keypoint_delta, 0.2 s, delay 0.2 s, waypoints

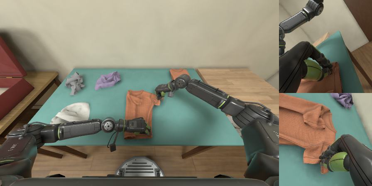R 144 528 425, 4 100 -2, -81 4 58, 0, tips 15 42 125, 22 52 126, 2 48 125, -13 47 122, -28 49 109. L 46 544 188, 57 82 3, -82 58 -5, 0, tips 14 -37 125, 23 -47 125, 7 -50 127, -10 -43 56, -22 -42 51. Base. Head 0 48. Camera 1369, 0 74 67, 100 0 0

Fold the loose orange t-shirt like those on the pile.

R475469508517498496513501490t504535481i496479490m503492496r500500500l500500500 L499500501500500498500500498t506461481i495515493m497520488r500500500l500500500 B501500500 E501500
